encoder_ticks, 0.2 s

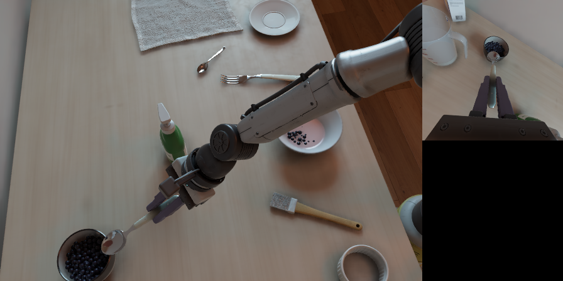R joints -33 40 8 88 71 11 79, 522 389 147, 44 50 -75, 87 -45 21, 14. Camera 274 498 828, 31 -37 -88, -85 -52 -7
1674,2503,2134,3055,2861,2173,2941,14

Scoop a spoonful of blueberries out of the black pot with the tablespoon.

1666,2578,1994,3076,2555,2194,3234,0
